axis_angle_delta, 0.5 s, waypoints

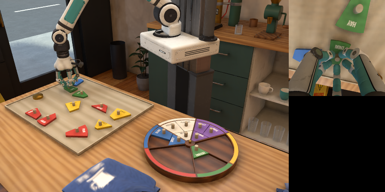R 579 -134 45, 0 0 -100, 97 -24 0, 25, tips 0 -20 147, 19 -6 147, 12 17 146, -12 16 147, -20 -6 147. Base. Camera 803 1179 637, -40 -79 -47, -88 47 -3

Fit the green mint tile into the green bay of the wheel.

position: 0.0 0.0 -1.0; rotation: -0.15 -0.59 -0.79 0.5; gripper: 1.6; thumb: 0.0 0.5 0.0; index: -0.5 0.2 0.0; middle: -0.3 -0.4 0.0; ring: 0.3 -0.4 0.0; little: 0.5 0.1 0.0
base: 0.1 -0.1 0.0
